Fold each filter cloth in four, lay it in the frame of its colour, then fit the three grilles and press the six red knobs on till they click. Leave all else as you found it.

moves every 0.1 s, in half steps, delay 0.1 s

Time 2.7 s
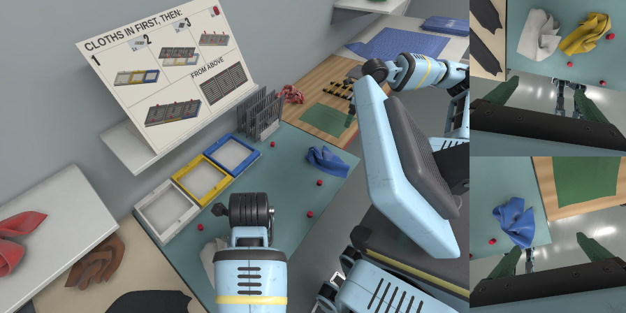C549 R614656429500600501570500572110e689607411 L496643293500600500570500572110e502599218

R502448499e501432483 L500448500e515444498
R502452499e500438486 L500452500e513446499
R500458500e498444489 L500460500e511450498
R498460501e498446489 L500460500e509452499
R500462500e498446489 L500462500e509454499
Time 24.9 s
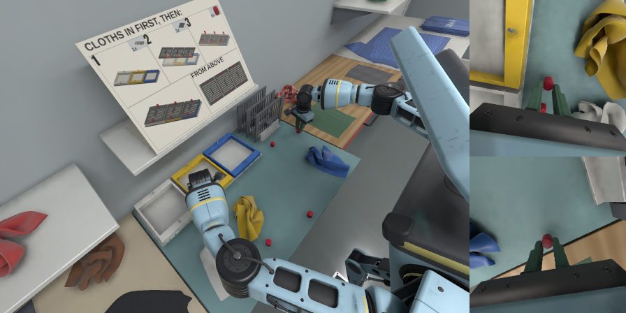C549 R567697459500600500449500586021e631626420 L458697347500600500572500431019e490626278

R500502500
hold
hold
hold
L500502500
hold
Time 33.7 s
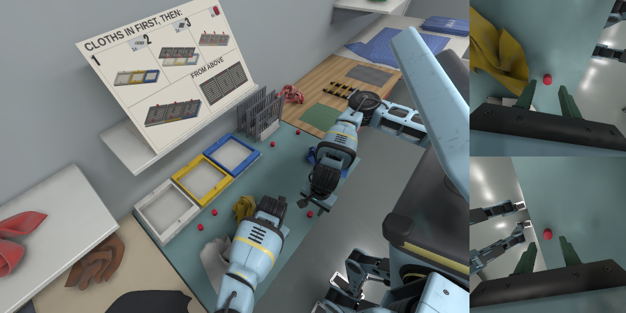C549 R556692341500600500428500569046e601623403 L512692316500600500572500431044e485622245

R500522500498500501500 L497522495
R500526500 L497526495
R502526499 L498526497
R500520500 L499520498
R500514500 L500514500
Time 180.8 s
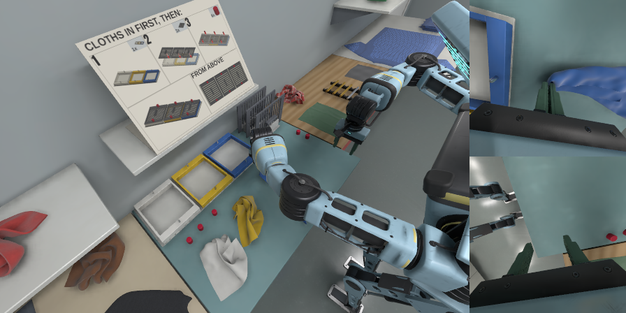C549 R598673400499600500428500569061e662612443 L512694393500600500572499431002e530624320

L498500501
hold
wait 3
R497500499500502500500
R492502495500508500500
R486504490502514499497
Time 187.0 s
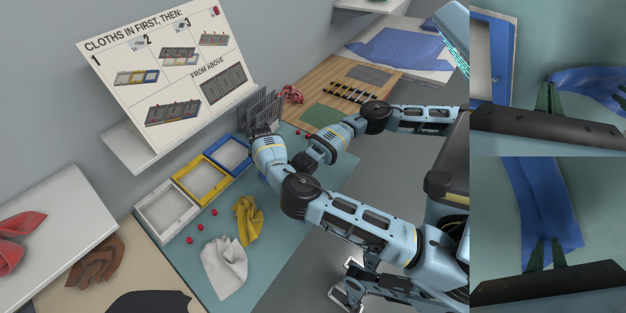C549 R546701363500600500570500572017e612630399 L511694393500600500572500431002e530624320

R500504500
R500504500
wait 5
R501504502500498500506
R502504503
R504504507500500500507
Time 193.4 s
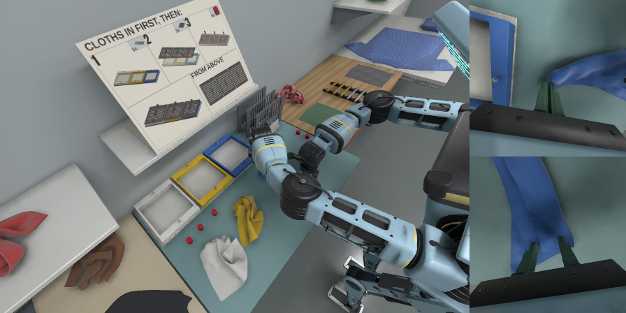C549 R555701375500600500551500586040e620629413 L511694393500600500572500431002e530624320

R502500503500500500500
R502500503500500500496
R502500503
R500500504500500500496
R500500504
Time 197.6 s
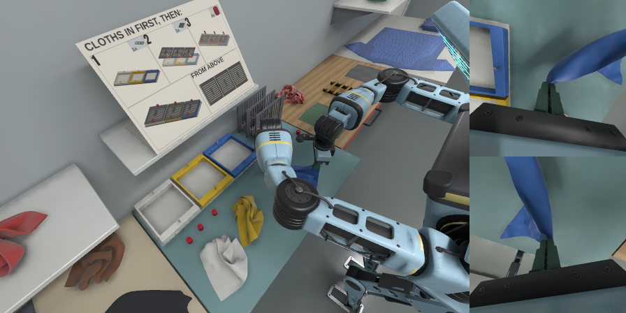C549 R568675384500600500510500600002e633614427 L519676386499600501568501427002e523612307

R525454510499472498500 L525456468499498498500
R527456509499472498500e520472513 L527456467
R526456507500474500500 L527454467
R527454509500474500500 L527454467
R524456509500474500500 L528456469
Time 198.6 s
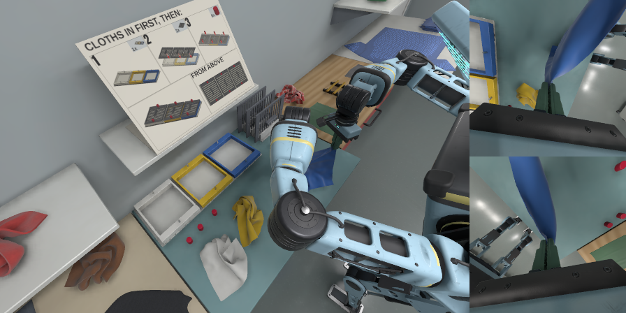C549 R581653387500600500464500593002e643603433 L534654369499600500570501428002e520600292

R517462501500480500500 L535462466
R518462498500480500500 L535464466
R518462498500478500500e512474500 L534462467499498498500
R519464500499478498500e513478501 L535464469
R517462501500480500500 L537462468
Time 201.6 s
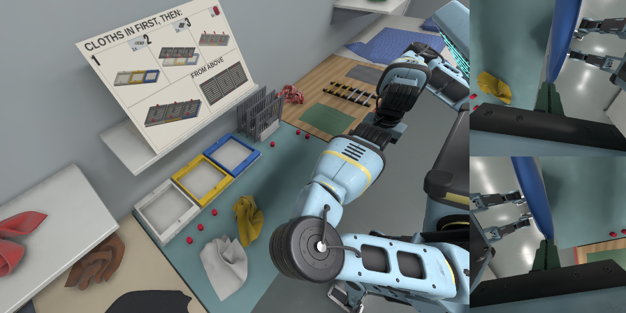C549 R605649374500600500428500569002e650601437 L569650338500600500572500431002e519595278

R498552501 L497552502e497516507
R495550508 L493550507e495518508
R490548514 L489546512
R483548518 L483546515
R479542520 L478542518
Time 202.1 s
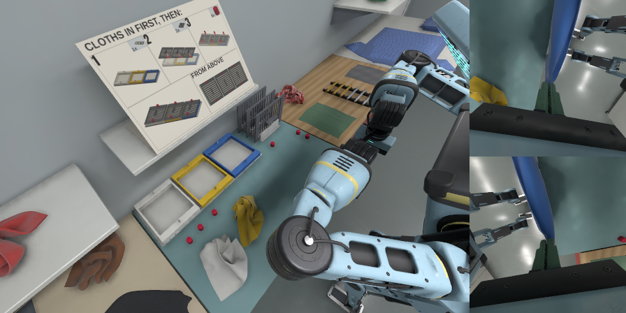C549 R603663376501600500428500569002e649609438 L567664339500600500572500431002e517602280

R479542523 L476542522
R477542524 L476542522
R477542524 L476542522
R477542524 L476540522
R477542524 L474540523
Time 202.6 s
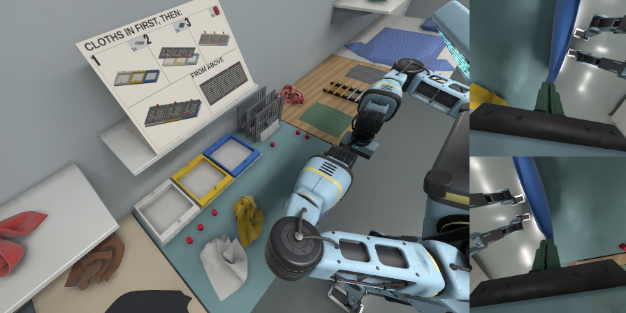C549 R597673382501600500428500569002e649615438 L561674345500600500572500431002e517608282

R475540525 L475538525e500514512
R472536527 L472534527
R471532530 L470530528
R470528531 L469530529
R466524533 L466526533
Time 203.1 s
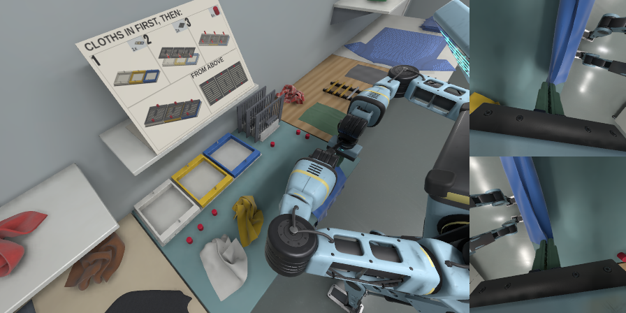C549 R590684389501600500428500569002e649621438 L554685352500600500572500431002e517613286

R466524533 L465524534
R466524533 L465522534
R466524533e490506495 L466522533
R467522535e487504494 L466520533e504506521
R467518535 L465518531e505504523
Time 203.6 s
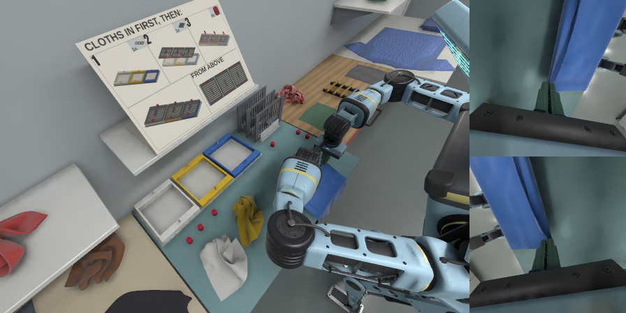C549 R580691398501600500428500569002e646624436 L544691361500600500572500431002e517617291

R466514533 L466514533
R466512533 L465512531
R468508532 L467510530500500500500
R468506532 L467506530
R468506532 L470504531
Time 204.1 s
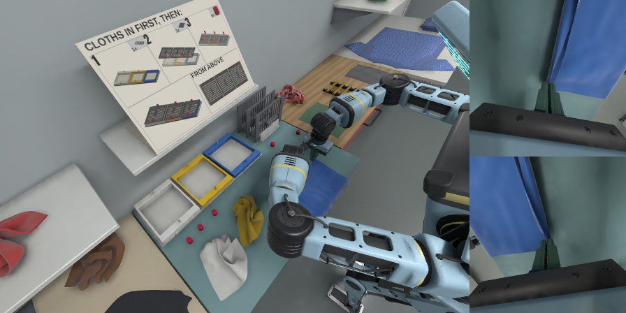C549 R570694408501600500428500569002e641627433 L534696370500600499572500431002e519620298

R470506531 L468504532
R470506531 L468506532
R470506531 L467506530
R470506531 L469506529e510502524
R470506528501500502500 L472506527e510502524
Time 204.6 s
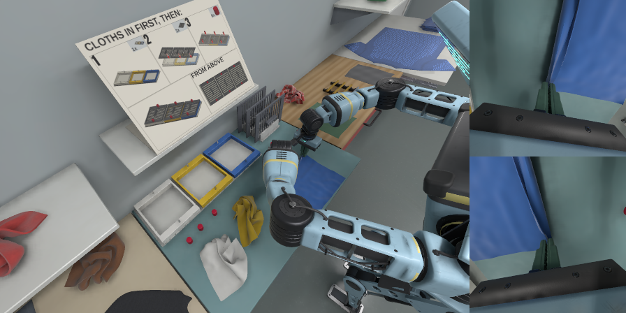C549 R563696415501600500428501569002e637628430 L526697378500600499572500431002e521622303

R475508525 L475506525e510504524
R479508520 L479508520
R485508517 L483508515
R490508511 L487508510
R493506507 L493506507
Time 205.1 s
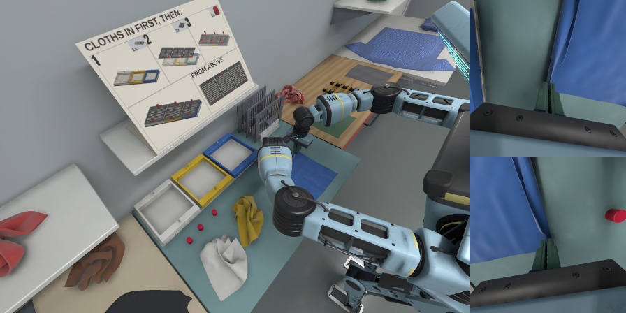C549 R556698422500600500428500570002e632630425 L520699384499600499572500431002e524624310

hold
L498500501
R500500500
hold
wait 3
R501500502500500500514 L498500501500500500515
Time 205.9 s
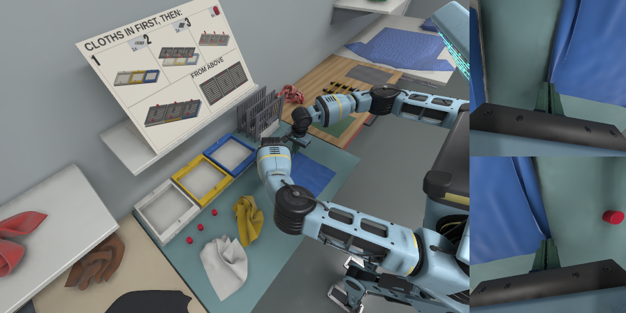C549 R555699422500600500428500570002e631630425 L519700385499600500572500431002e525624311

R499500503500500500504 L497500502500500500504
R498500504500500500507 L497500502500500500507
R493500504 L496498505
R492498505500500500517 L495498508502500499514
R493498507 L494498509
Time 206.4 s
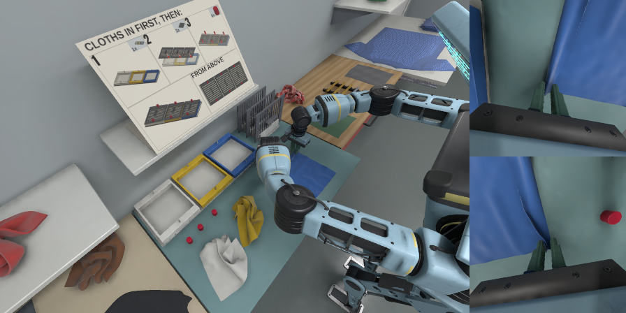C549 R554699423500600500428500570024e630630424 L518700386500600500572500431024e525624311

R492498510500500500511 L491498508499500498510
R492496510 L492496510
R493496507500500500507 L494496509500500500508
R493492507 L494494506
R495490508e495488496 L493490504
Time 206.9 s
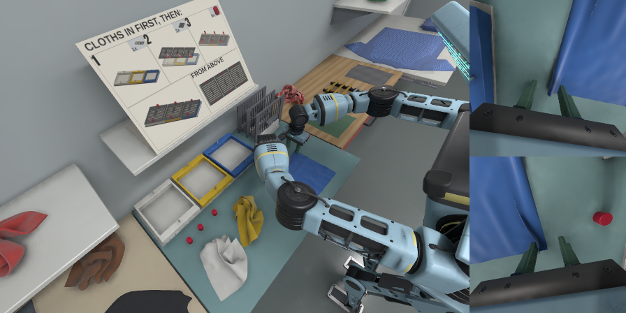C549 R552697426500600500428500570042e628630422 L516699388500600500572500431042e526625314

R497484507 L495484503
R500482504 L497480502
R502480503 L497480499
R503480505 L497480499
R502484503 L499484498
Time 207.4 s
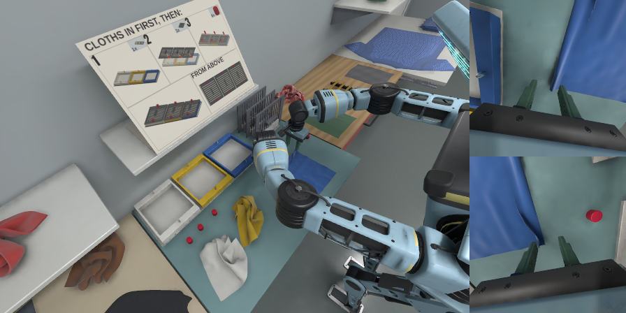C549 R552693427500600500428500570042e628627422 L515694388500600500572500431042e526623314

R501490502 L500490500
L500494500
R500498500
hold
hold
hold
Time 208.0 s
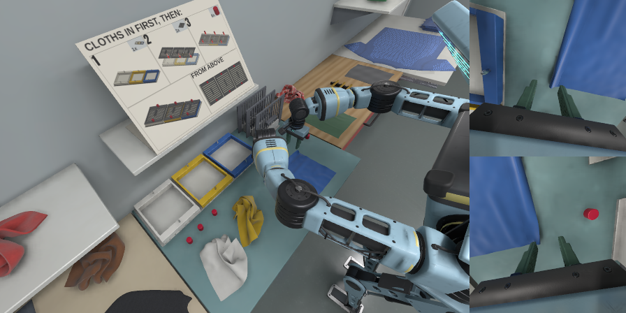C549 R552691427500600500428500570042e629626423 L515692388500600500572500431042e526621313

R502500499
L502500499
R504502495 L505502497
R510504489 L508504495
R515506483501500502500 L514506489503500501500
R520506478 L519506486
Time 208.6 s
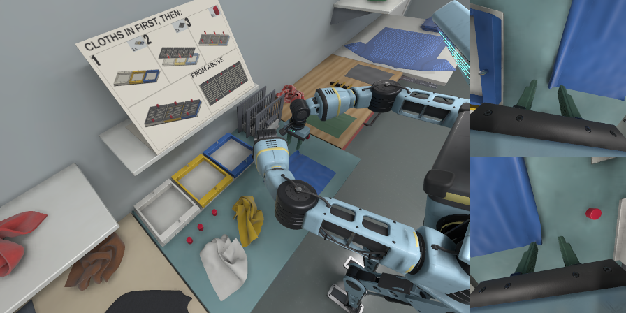C549 R553691426500600500428500570042e630626424 L516692388500600500572500431042e526621313

R524508471501500502500 L523508483501500502500e490492480
R526510470 L524510482501500502500
R525510472501500502500e519496516 L524508482501500502500
R524508474 L523508483502500503497
R520510476501500502500 L518512487
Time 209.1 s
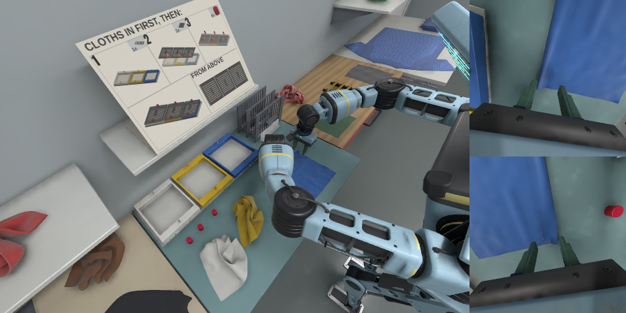C549 R560694419498600502428497570042e636626429 L522694384498600502572502431042e523620307

R516516481 L514516489
R510516489 L510516494502500499500
R504518495 L505518497
R501518497 L502518499
R502516499 L500518500
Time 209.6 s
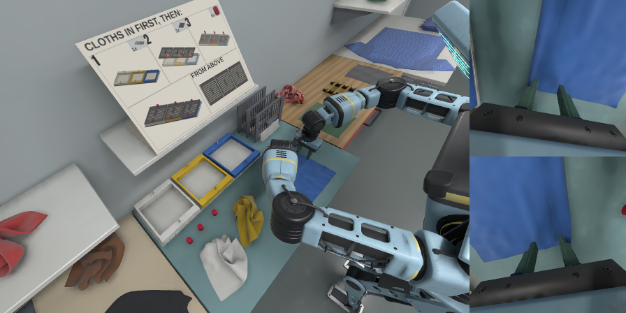C549 R563698414497600502428496570042e638629431 L525699381498600503572504431039e522623305

R500512500 L500514500
R500510500 L500508500
L500504500
R500502500
hold
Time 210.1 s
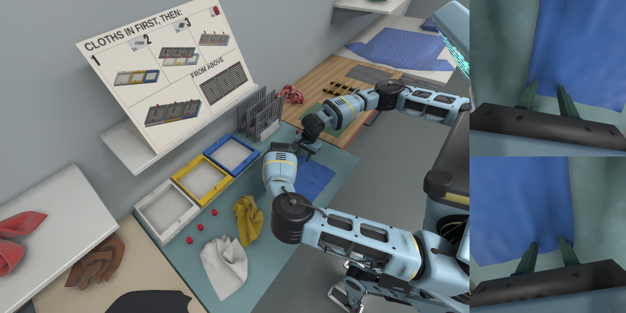C549 R563701414497600502428496570042e638630431 L525702381498600503572504431039e522624305

hold
R500502500
L500502500
R500504500 L500504500
R500504500
R500504500500500500497 L500504500
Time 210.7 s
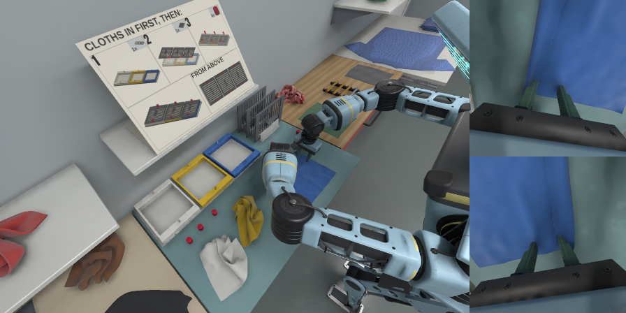C549 R563701414497600502428496570042e638630430 L526702381498600503572504431039e522624305

R500504500500500500508
L500504500
R500502500 L498504501
R500504500
hold
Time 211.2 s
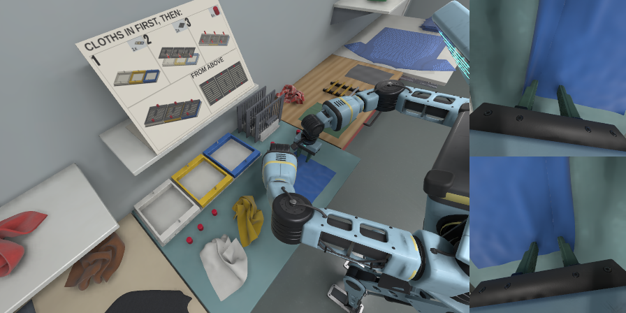C549 R563702414497600502428496570040e638630430 L525703381498600503572504431039e522625305

hold
L500502500
R500502500
L500502500
hold
R500504500 L500504500
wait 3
R498502501500500500508 L499502503500500500508
R496504505 L496502505
R494502506500500500515 L494504506500500500509
R494502506 L494504506
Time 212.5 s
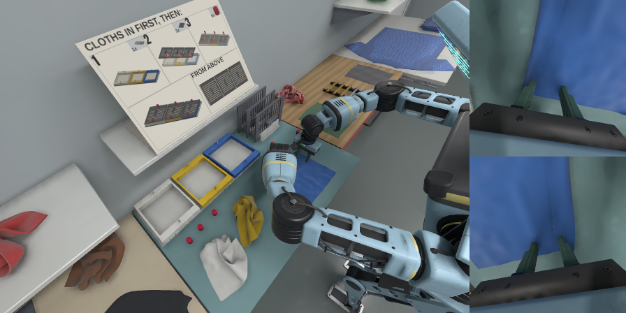C549 R563702415498600502428497570040e638631430 L525703381498600503572504431047e523625306

R493502507501500502522 L494502506500500500507
R493504507 L493502507
R493504504500500500507 L494502506501500502507
R494502506 L494504506
R493502507500500500507 L493504507500500500507
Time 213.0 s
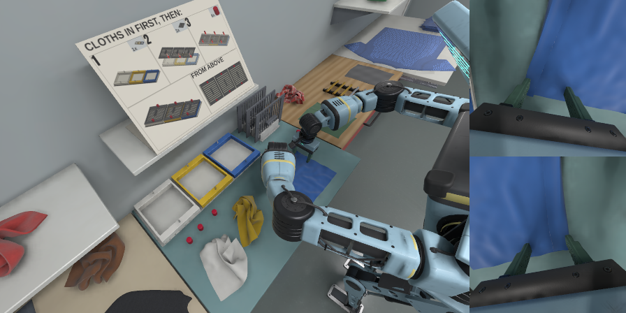C549 R561702416498600502428497570069e637631429 L524703383497600503572504431069e523625307

R493502507 L493502507
R493502507501500502507 L493502507500500500507
R493502507 L493502507
R494504506501500502507 L494502506501500502507
R494504506 L493502507
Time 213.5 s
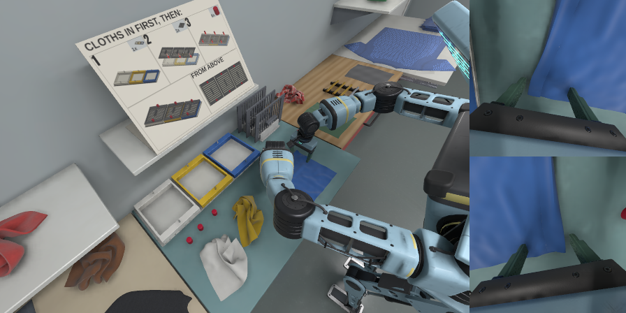C549 R560702418497600502428497570089e636631428 L522703385498600502572503431089e524626309

R493504507500498500507 L493502507501500502507
R493502507 L493504507
R493502507501500502507 L493502507500500500507
R493502507 L493502507
R493504504 L496502505
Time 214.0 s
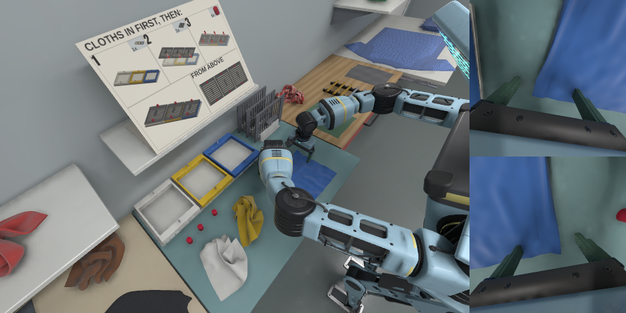C549 R558702420498600502428497569104e635631427 L520703386498600502572503431104e525626311

R497504502 L498502504
hold
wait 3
R498500501 L498500501
R500496500 L498494501
R500488500500500500500 L500488500
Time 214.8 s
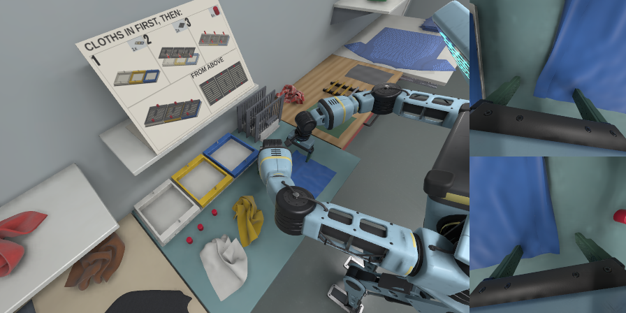C549 R558702420497600502428497569104e634631427 L520703387498600502572503431104e525626311

R501478502499500498500 L502478499500500500500
R502472499 L502472496499500498497
R507474496499500498500 L505472492499500498497
R511478491498500497479 L510476486497500499500
R518482487 L517480478499500498481
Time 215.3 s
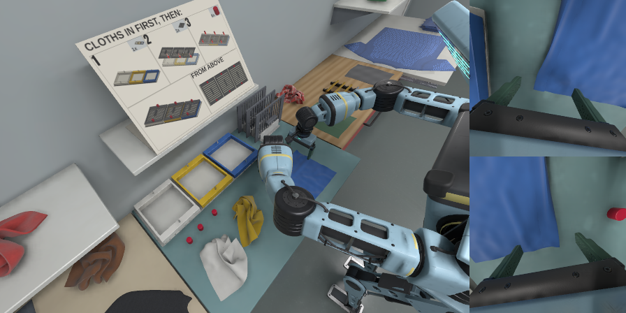C549 R559696419499600501428498569104e635629428 L521697385498600502572502431101e524624310

R523488481499500498464 L524488471499502498462
R530494477 L529494463
R534496474500502500473 L532496461499500498470e487486468
R532498475 L531498459
R530498477500500500487 L529498463500500500487
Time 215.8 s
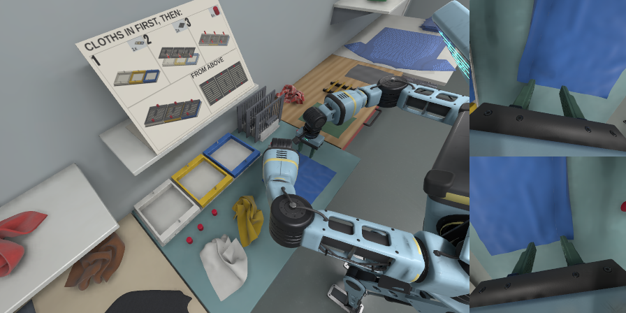C549 R566693414499600501429499570043e640627432 L528694377499600501572501430043e521620302

R526500481e514494510 L523500472
R516500488 L514498482
R507500493 L510500489
hold
R502500499
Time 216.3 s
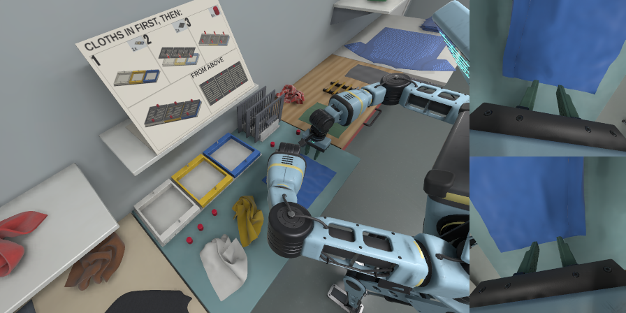C549 R571693410499600501428499570036e643626434 L533694371499600501572501430036e519619296

hold
R500500500
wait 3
R500502500 L500502500
R500506500 L500506500
R500512500499500498500 L500512500
R501518502 L498518501498500501500
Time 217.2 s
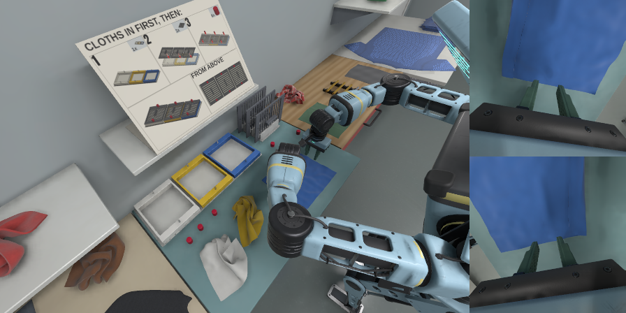C549 R571694410500600501428499570036e643627434 L533695371500600501572501430036e519620296

R501522502 L499522503497498499500
R501524502500498500500 L499524503
R501524502 L499524503
R501518502 L498520501
R501512502 L498512501
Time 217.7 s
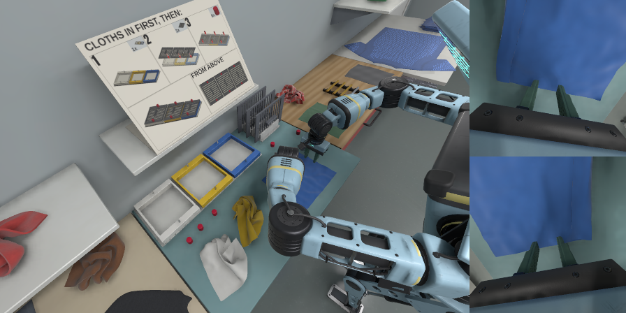C549 R571699410500600500428500569036e643630434 L532700371500600500572500431036e520623298

R501508502 L501506502
L501504502
hold
hold
hold
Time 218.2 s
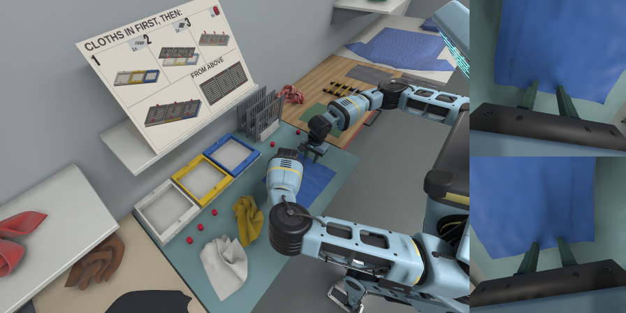C549 R571701410500600500428500569036e643631433 L532702372500600500572500431036e520624299

R500502500 L500502500
R500504500 L500504500
R500506500 L500504500
L500504500
R500504500 L500506500
R500506500 L500506500
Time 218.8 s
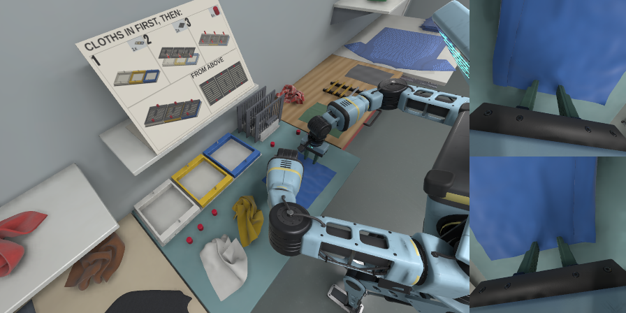C549 R571702410500600500428500569036e643631433 L532703372500600500572500431036e520625299

R502508499 L500506500
R502508499497500499500
hold
R500506500499500498500 L500506500
hold
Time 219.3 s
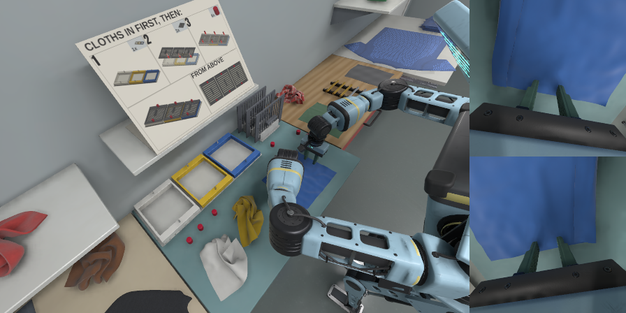C549 R571702410500600500428500569036e643632433 L532703372499600500572500431036e520625299

hold
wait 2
R500506500500500500494 L500504500499500498493
hold
R502504499499500498500
hold
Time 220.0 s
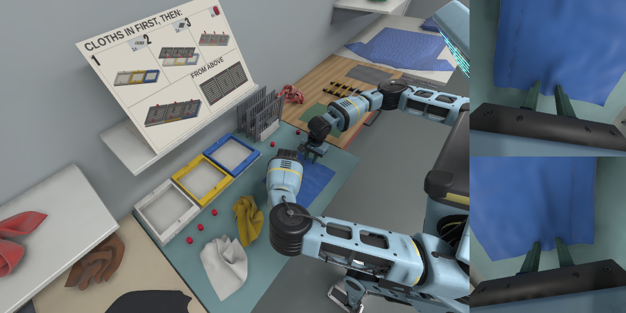C549 R571702410500600500428500569030e643632433 L532703372500600500572500431029e520625299

R500506500499500498494 L500506500500500500494
hold
L501504497
hold
R502506499500500500494 L500506500497500499494
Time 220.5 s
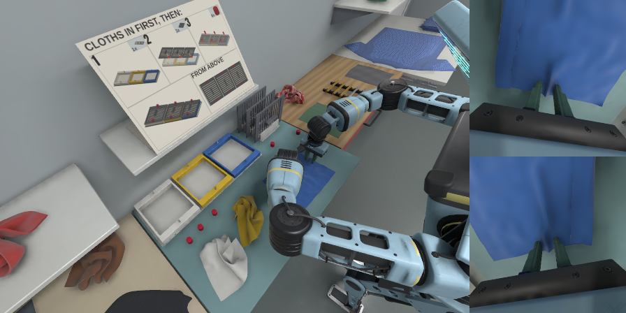C549 R571702410500600500428500569024e643632433 L532703372500600500572501431023e520625299

hold
hold
hold
R503506501499500498494 L499504498500500500494
hold
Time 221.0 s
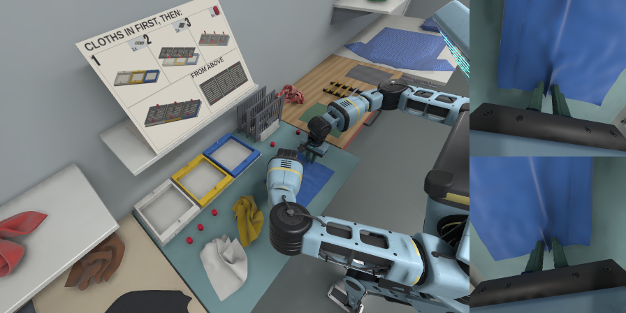C549 R571702410500600500428500569013e643632433 L532703372499600500572500431012e520625299

hold
hold
R501506502500500500496 L500506500500500500496
hold
R502506499499500498497
L499506498499500498500
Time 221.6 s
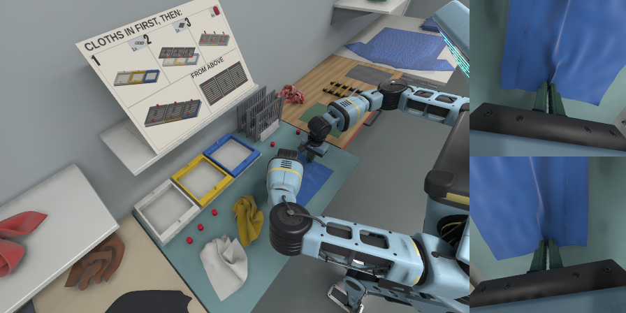C549 R571702410500600500428500569007e643632433 L532703372499600500572501431006e520625299

L499506498499500498495
hold
R501508502
L500504500
R500506500
L500506500
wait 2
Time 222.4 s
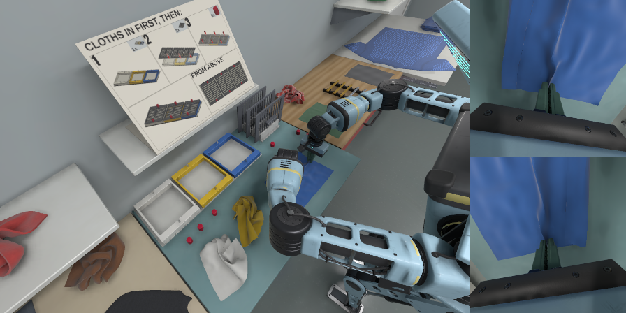C549 R571702410500600500428501569003e643632433 L532703372500600500572500431002e520625299

hold
hold
hold
L500504500
hold
hold
hold
L500506500
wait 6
L499504498
hold
L500506500
hold
hold
hold
hold
L500504500
hold
hold
hold
L500506500
hold
hold
hold
L500504500
hold
hold
hold
L500506500
hold
hold
L500504500
hold
hold
L500506500
hold
hold
hold
hold
R500502500
hold
R501504502
hold
hold
hold
hold
R500502500 L499504498
R500500500 L499502498
R501492502 L502494499
R501482502 L502484499
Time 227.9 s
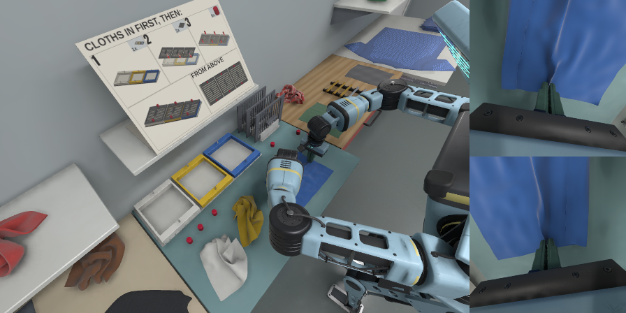C549 R571702410501600499428501569003e643632433 L532703372500600500572500431002e520625299

R500470500 L500470500
R499460498 L501460497
R500452500 L503452498
R500452500 L502450499
R500450500 L501450497
